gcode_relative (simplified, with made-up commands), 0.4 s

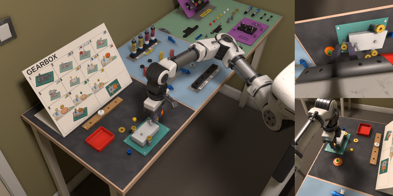R 583 282 60, 0 0 -100, -30 95 0, 25. Camera -7 815 952, 55 -45 -70, -64 -77 0

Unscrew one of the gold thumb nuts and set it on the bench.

G91 G1 X0.6 Y-0.4 Z-0.4 A0.0 B-0.1 C-48.1 S24.7
